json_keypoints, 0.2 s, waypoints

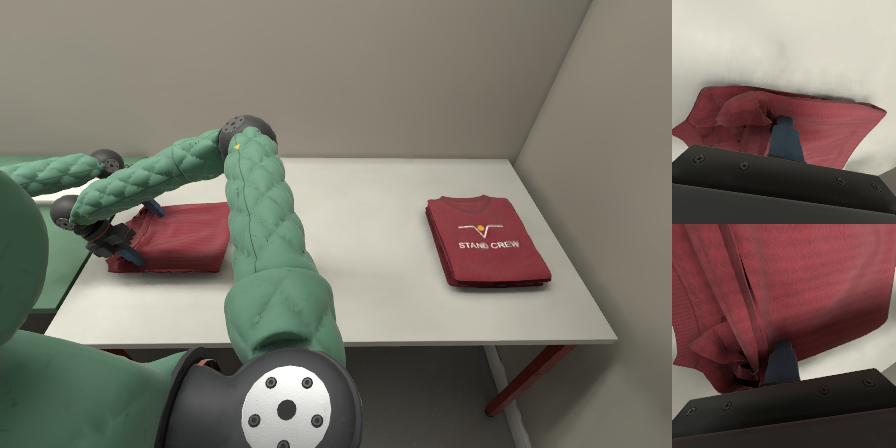R 614 261 828, 0 -42 -91, 4 -90 42, 0. L 810 267 828, 1 -42 -91, 4 -91 42, 0. Base. Camera -12 -269 1625, 70 -3 -72, -1 -100 2
{"right": {"points": [613.6, 312.4, 936.9, 613.5, 270.5, 824.0, 614.4, 252.4, 832.5]}, "left": {"points": [809.3, 317.3, 936.6, 810.4, 257.5, 832.1, 809.5, 275.6, 823.6]}, "base": [0.0, 0.0, 0.000]}

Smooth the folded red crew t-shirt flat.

{"right": {"points": [613.6, 329.9, 935.4, 613.6, 288.2, 822.4, 614.5, 270.1, 830.9]}, "left": {"points": [809.5, 334.9, 934.8, 810.6, 275.0, 830.3, 809.7, 293.5, 821.7]}}
